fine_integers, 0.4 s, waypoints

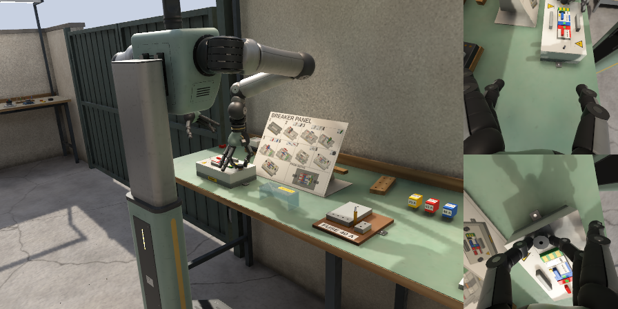R 306 -27 88, -1 0 -100, -89 46 0, 24, tips 0 -21 145, 23 84 144, 0 20 147, -23 85 143. L 399 337 154, -2 -69 -73, -100 5 -2, 123, tips 0 71 145, 23 -103 129, 0 -70 147, -23 -102 129. Base. Camera -753 -1122 603, 65 70 -29, 72 -69 -6
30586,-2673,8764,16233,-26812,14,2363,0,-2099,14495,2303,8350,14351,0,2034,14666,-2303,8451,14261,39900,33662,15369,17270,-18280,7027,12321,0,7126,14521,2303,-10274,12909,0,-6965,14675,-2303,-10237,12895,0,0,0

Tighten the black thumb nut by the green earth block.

30597,-2658,8789,21343,-22931,42,2913,0,-2494,14500,2303,8760,14136,0,2401,14613,-2303,8645,14181,39912,33653,15366,17272,-18281,7024,12304,0,7173,14557,2303,-10197,12900,0,-6925,14713,-2303,-10244,12887,-1,-11,1
